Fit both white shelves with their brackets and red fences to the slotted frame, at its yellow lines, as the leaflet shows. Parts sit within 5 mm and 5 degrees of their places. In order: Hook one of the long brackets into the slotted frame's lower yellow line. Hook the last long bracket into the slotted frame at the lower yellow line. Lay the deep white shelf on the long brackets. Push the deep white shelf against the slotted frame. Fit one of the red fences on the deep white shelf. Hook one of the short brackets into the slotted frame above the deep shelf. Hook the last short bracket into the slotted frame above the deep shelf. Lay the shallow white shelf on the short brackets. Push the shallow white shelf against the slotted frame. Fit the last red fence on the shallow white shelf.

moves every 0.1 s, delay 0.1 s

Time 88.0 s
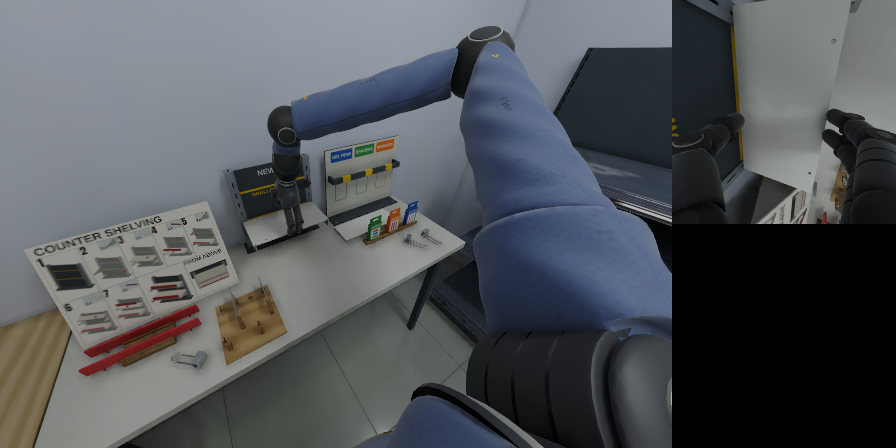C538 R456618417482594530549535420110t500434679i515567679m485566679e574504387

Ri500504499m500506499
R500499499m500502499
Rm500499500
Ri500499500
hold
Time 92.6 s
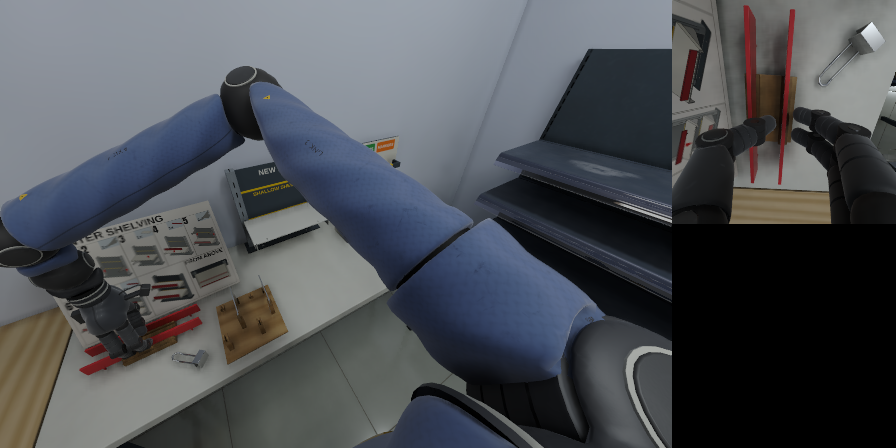C538 R374645320499600500552501414021t500478677i515521678m485521678e465518364

R500512498
R500511498
R500506499
R500501499
hold
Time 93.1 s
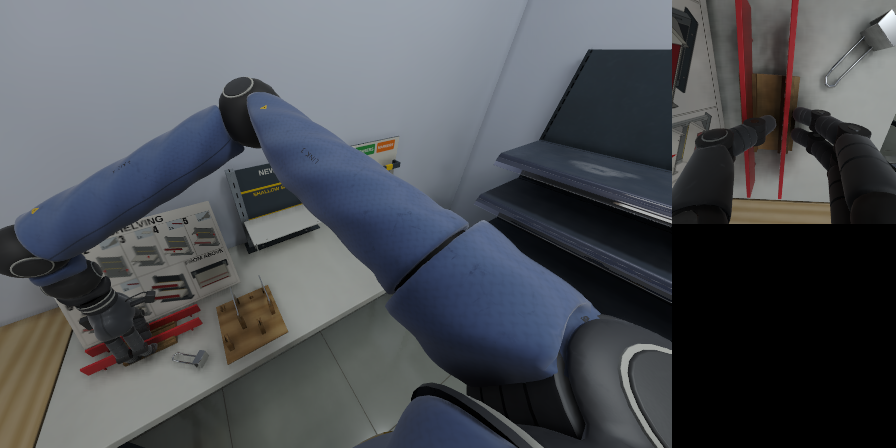C538 R374651320499600500552501414021t500478677i515521678m485521678e464522363

Rt500506499i500495500m500495500
hold
Rt500506500i500495500
Rt500505500i500495500m500495500
Rt500504500i500495500m500495500
Rt500505500i500495500m500495500
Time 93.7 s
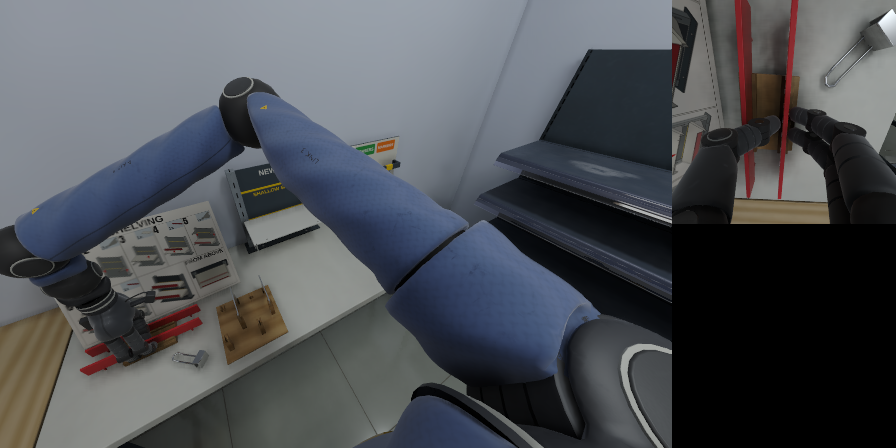C538 R374651320499600500552501414009t500484677i515516678m485516678e464522364

Rt500505500i500494500m500495500
Rt500504498i500496498m500497498
Rt500512493i500490495m500490495
Rt500520489i500484492m500484492
Rt500522488i500482491m500483492
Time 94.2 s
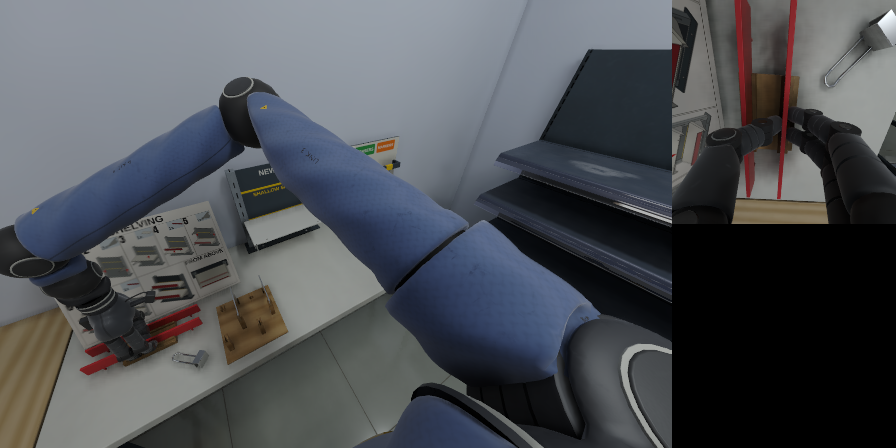C538 R374651320499600500552501414002t500488676i515512678m485512678e464522364

hold
Rm500483492
hold
hold
R500488500
R501477501
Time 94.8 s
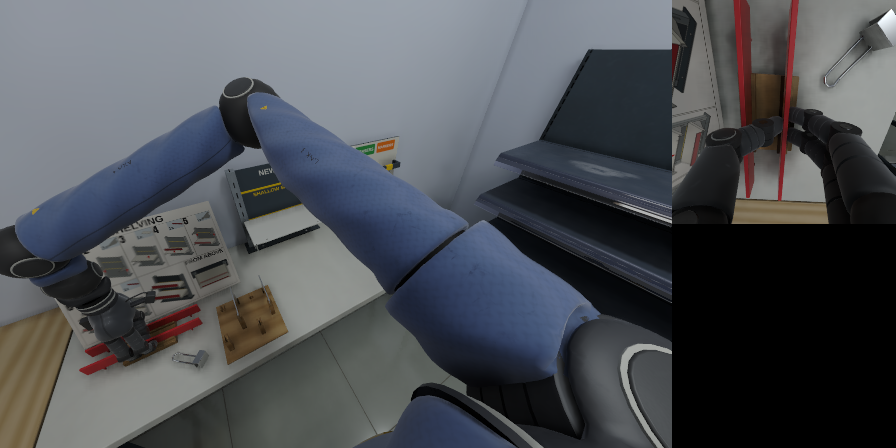C538 R374651320500600500552500414000t500489675i515512678m485512677e464522364

R508468506
R517465512
R526467520e531477514
R533471525e537478517
R537475528499500499500
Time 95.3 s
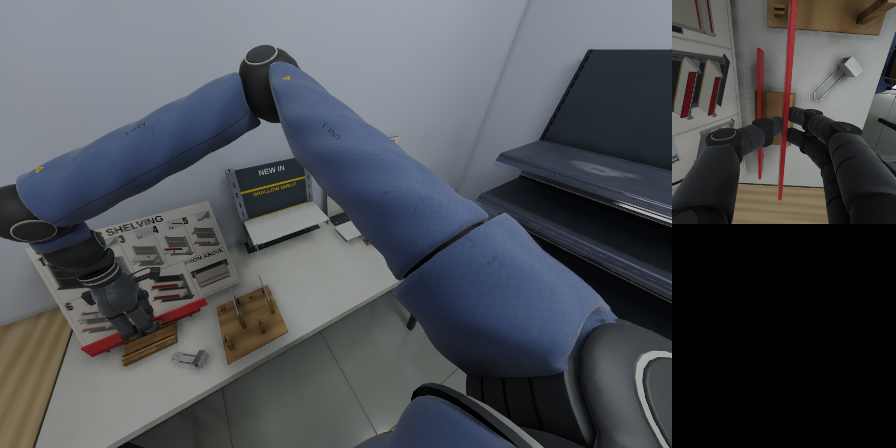C538 R383634327499600501552501414000t500489675i515512678m485512677e474511368

R538478529
R538480529
R538481529e542487515
R538483529e542487513
R538483529e543489512
